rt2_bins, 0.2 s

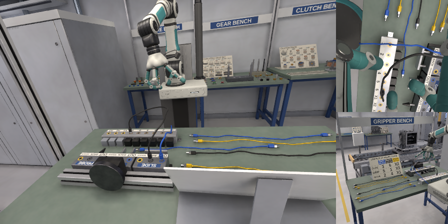R 455 -26 292, 9 16 -98, 68 -73 -6, 53, tips 0 -34 135, 111 -36 131, 20 28 136, -20 28 136, -109 -36 132. Base. Camera 1152 87 473, -90 -14 -41, -10 99 -11

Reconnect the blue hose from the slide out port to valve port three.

0 99 138 106 109 145 88 182 128 129 127 128 128 128 127 126 127 129 126 127 128 128 128 128 128 128
